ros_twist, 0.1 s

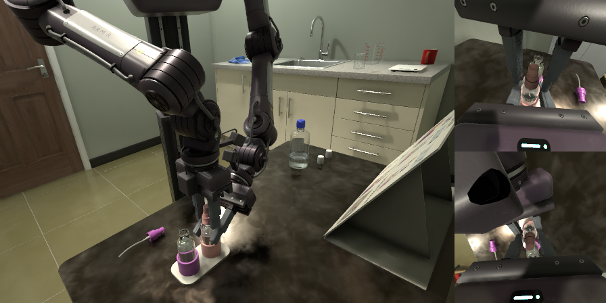R 491 -99 99, 0 0 -100, 95 32 0, 36. L 494 -105 60, 47 -75 -46, -84 -54 0, 33. Base. Camera 901 -215 436, -84 34 -42, 40 91 -6

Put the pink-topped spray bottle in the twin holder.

right_twist: {linear: {x: 0.000, y: 0.001, z: 0.000}, angular: {x: -0.05, y: 0.02, z: 1.94}}
right_gripper: {position: 0.036}
left_twist: {linear: {x: 0.000, y: 0.000, z: 0.000}, angular: {x: 0.00, y: 0.00, z: 0.00}}
left_gripper: {position: 0.024}
cmd_vel: {linear: {x: 0.000, y: 0.000}, angular: {z: 0.00}}
